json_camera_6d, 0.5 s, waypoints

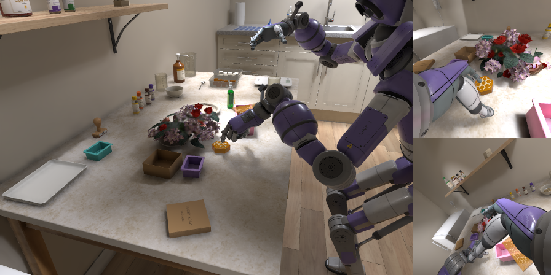R 233 -362 1063, -22 73 -64, -96 -7 26, 96, tips 15 -12 123, 21 106 124, 4 106 125, -13 107 122. L 99 -1 1021, -16 62 77, 91 -21 36, 49, tips 15 -3 124, 15 -90 125, 6 -43 74, -10 -40 66. Camera 526, -2 -88 -47
{"right": {"position": [0.233, -0.362, 1.063], "rotation": [-0.147, -0.677, -0.721, -0.964, -0.067, 0.259], "gripper": 0.096, "thumb": [0.015, -0.012, 0.123], "index": [0.021, 0.106, 0.124], "middle": [0.004, 0.106, 0.125], "ring": [-0.013, 0.107, 0.122]}, "left": {"position": [0.099, -0.001, 1.021], "rotation": [-0.379, -0.755, 0.534, 0.912, -0.206, 0.356], "gripper": 0.049, "thumb": [0.015, -0.003, 0.124], "index": [0.015, -0.090, 0.125], "middle": [0.006, -0.043, 0.074], "ring": [-0.010, -0.040, 0.066]}}

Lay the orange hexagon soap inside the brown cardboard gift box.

{"right": {"position": [0.233, -0.362, 1.063], "rotation": [-0.146, -0.677, -0.721, -0.964, -0.067, 0.259], "gripper": 0.096, "thumb": [0.015, -0.012, 0.123], "index": [0.021, 0.106, 0.124], "middle": [0.004, 0.106, 0.125], "ring": [-0.013, 0.107, 0.122]}, "left": {"position": [0.071, 0.025, 1.029], "rotation": [-0.374, -0.722, 0.582, 0.919, -0.203, 0.338], "gripper": 0.048, "thumb": [0.015, -0.004, 0.124], "index": [0.015, -0.090, 0.125], "middle": [0.006, -0.043, 0.075], "ring": [-0.010, -0.040, 0.066]}}
